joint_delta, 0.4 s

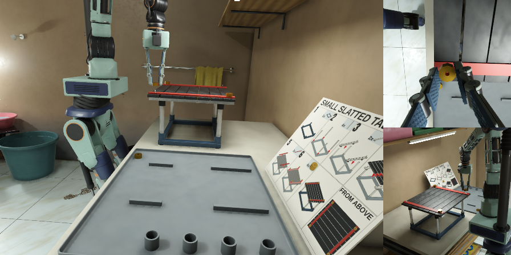R joints 65 7 31 123 -5 51 -137, 326 -212 274, 0 0 -100, 96 28 0, 26. Torso joints 418. Base. Camera 505 -1170 362, -2 96 -28, 100 4 5

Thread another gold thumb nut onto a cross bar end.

R500522493508488472497490 B500500500
